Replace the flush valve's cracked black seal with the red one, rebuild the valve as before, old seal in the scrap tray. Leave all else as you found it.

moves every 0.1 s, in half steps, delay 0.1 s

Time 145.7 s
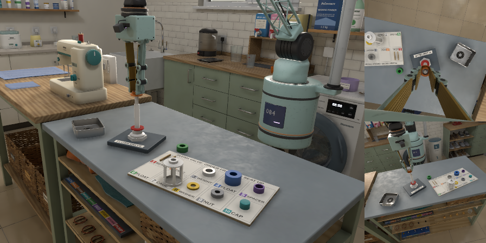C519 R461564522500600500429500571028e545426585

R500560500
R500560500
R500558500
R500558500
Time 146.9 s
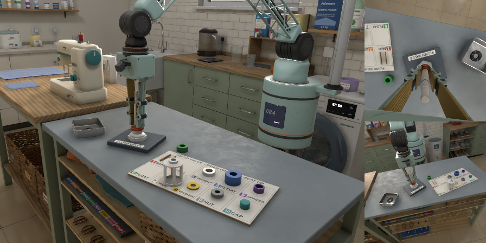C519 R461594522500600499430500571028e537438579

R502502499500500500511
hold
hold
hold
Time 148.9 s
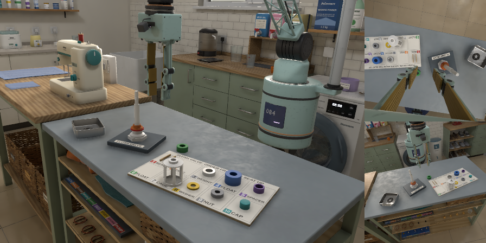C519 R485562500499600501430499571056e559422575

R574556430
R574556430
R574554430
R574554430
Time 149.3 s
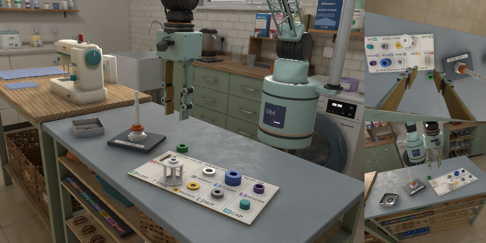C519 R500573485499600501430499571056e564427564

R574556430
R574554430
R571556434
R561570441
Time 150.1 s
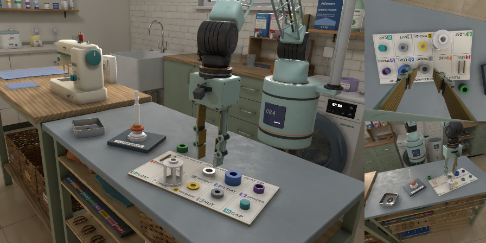C519 R524600462499600501430499571056e573443542

hold
hold
hold
R501516502
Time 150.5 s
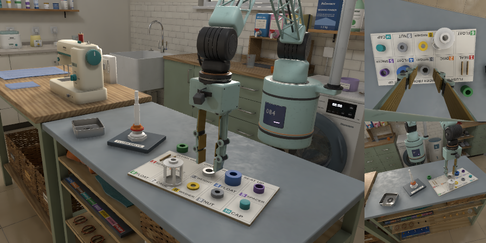C519 R524602462500600500430500571056e572444541

R502530503
R501534502
R500524500
hold
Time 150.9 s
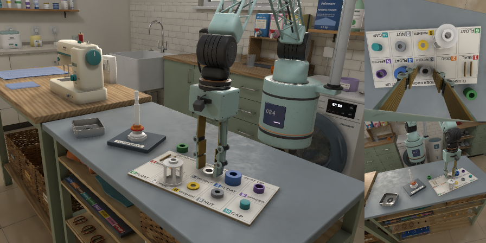C519 R524607462500600500430500571056e571447540

R500506500
hold
R500500500500500500470
hold
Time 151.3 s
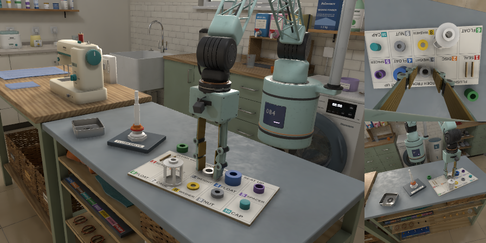C519 R524609462500600500430500571056e571447540

hold
hold
hold
hold
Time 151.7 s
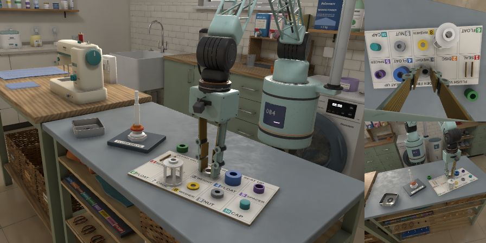C519 R524608462500600500430500571036e571447540

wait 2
R500476500
R498450504
R480424520
R457418540
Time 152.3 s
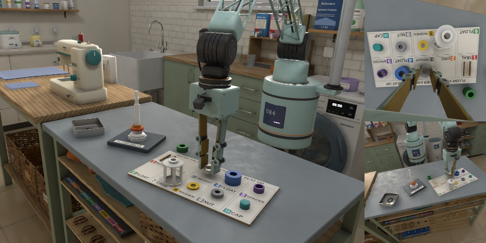C519 R524604463500600500430500571036e572445541

R437422558
R430426565
R427432567502500499500
R427432567
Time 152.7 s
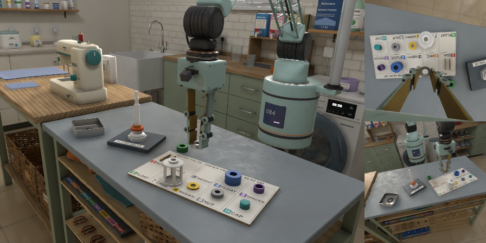C519 R513588473500600499430501571036e569434553

R429432566
R429434566
R427432567
R427432567
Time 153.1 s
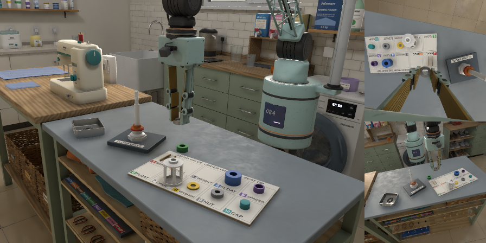C519 R499574487500600499430501571036e563427564

R427436567
R425440568
R421452573
R419466577
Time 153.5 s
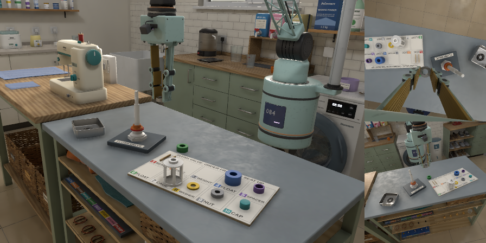C519 R484560501500600499430501571036e558422575

R415480578
R418494575
R434510560
R457518540
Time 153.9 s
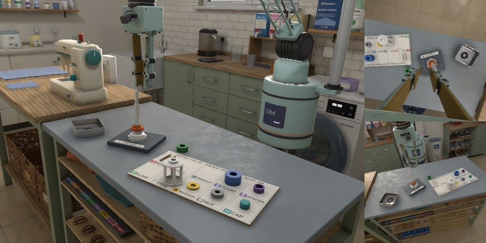C519 R467556517501600499430501571036e550422584

R480516518
hold
hold
hold
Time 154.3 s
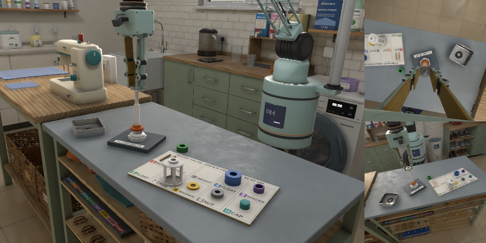C519 R461558523500600500430501571036e547424586

hold
hold
R501522502
R501544502
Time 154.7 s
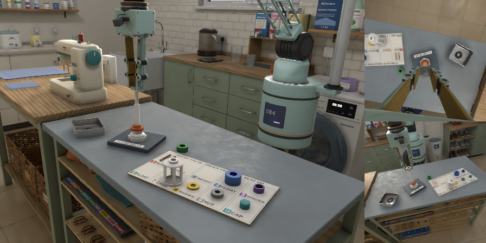C519 R461558522500600500430500571036e547424586

R500562500
R499560498
R500562500
R500564500
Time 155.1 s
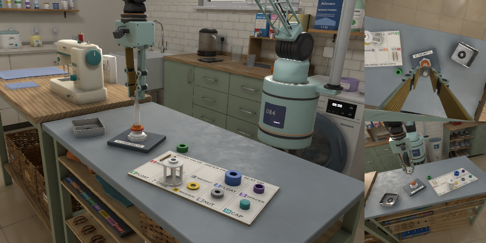C519 R461569522500600500430500571036e544428584

R500562500
R502562499
R502562499
R500556500
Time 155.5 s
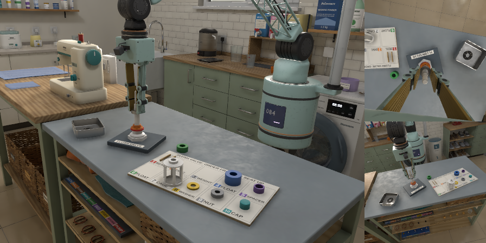C519 R461582522500600500430500571036e540433581

R500542500
R500528500
R500510500
hold
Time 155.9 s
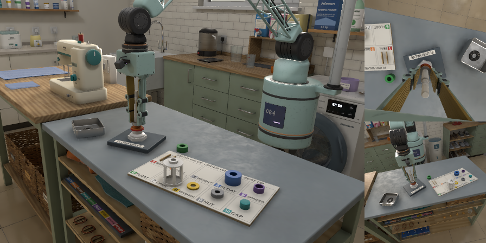C519 R461592522500600500430500571036e538438579

R500502500
hold
R500502500500500500513
hold
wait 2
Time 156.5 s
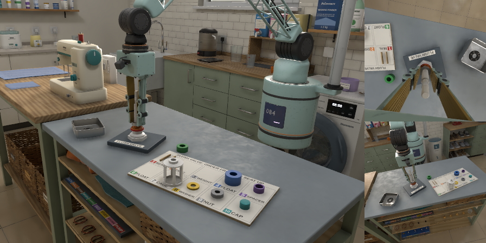C519 R461592522500600500430500571036e538438579

hold
hold
R500496500
R500476500
R500450500
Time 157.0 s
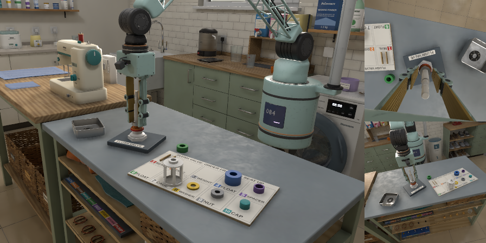C519 R461592522500600500430500571049e538438579

R500416500
R500396500
R500384500
R503386498500500500515
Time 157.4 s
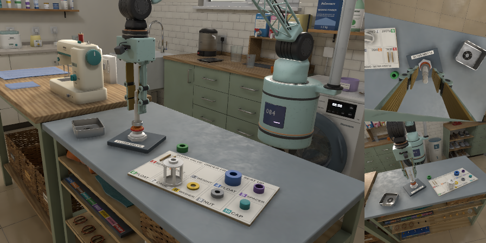C519 R461577522499600500430500571049e542430583

R521402481
R544424461501500497500
R567462442
R580496428
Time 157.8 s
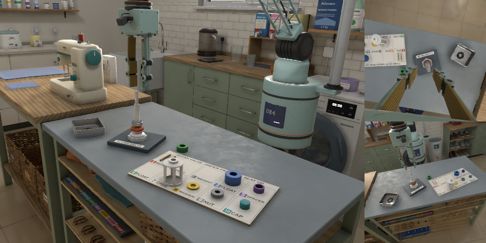C519 R465556519499600499430500571063e550422585

R588520423
R587532424
R583538426
R583540426
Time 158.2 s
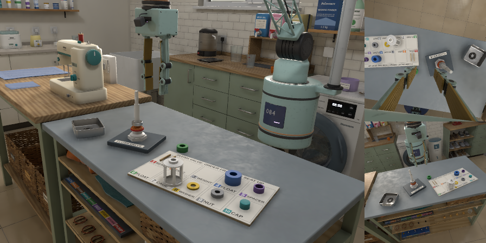C519 R482558504499600500430499571064e559421577

R583540426
R583540426
R582540427
R582542427
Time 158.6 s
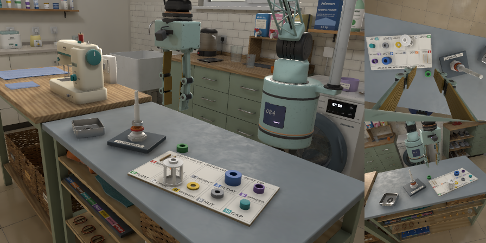C519 R499566489499600500430499571064e566423567

R582542427
R584540428
R583540429
R582542427
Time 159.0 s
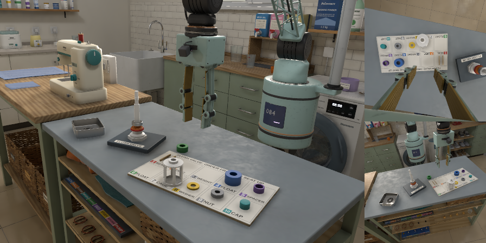C519 R516575473500600501430499571064e573428556

R582542427
R580544428
R571558437
R558572450
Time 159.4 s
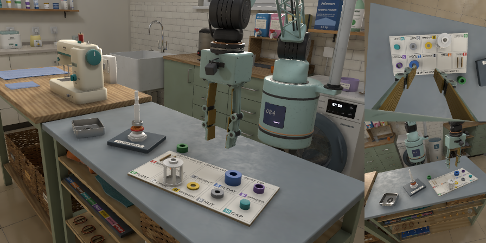C519 R533583458500600501430499571064e581435545

R535572470
R515558486
R501532497
hold
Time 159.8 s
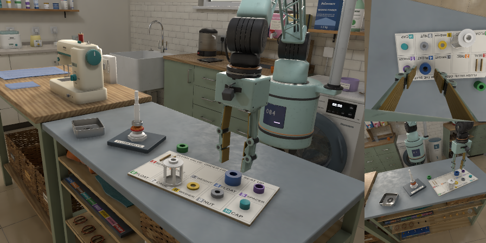C519 R541597451500600501430499571064e583443536

hold
hold
R500516500
R500530500
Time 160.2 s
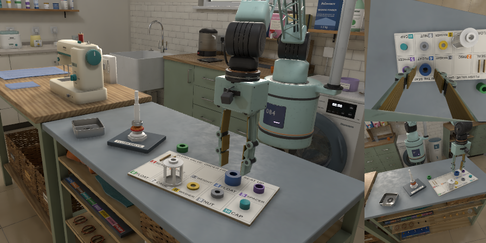C519 R541598451500600500430500571064e583443536

R500540500
R500534500
R500526500
R500520500
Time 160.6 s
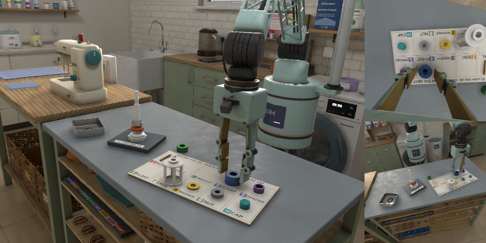C519 R541605451500600500430500571064e582447534

R500512500
hold
hold
R500498500500500500473
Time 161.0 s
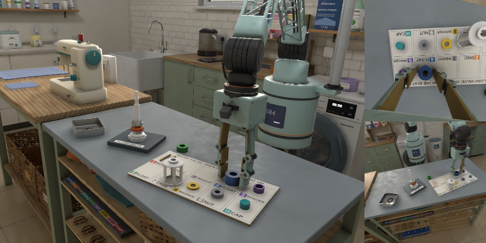C519 R541608451500600500430500571064e581448533

hold
R500500500
hold
hold
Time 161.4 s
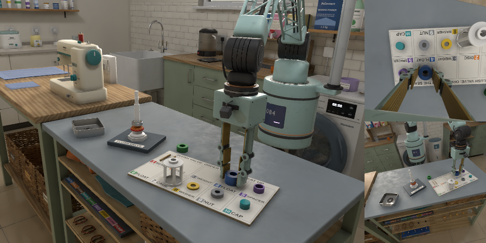C519 R541608451500600500430500571044e581448533

hold
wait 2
R501478502
R496454505
R479430519
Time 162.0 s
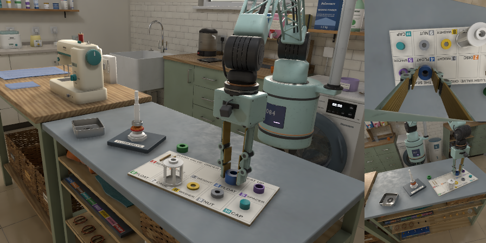C519 R541605451500600499430500571043e581448534

R456428536
R440434554
R428442562
R424448567
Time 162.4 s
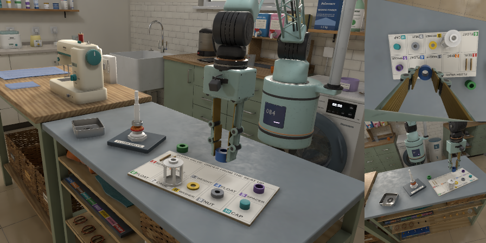C519 R532591459500600498430501571043e579438542

R424448567
R424448567
R423448565
R424448567
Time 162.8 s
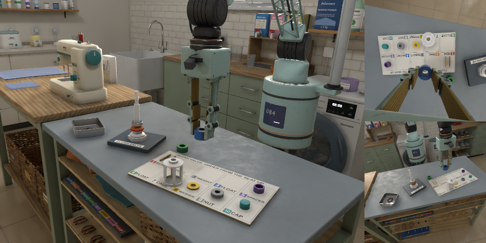C519 R516580473501600498430502571043e572431554

R424448567
R426448565
R426450565
R424448567
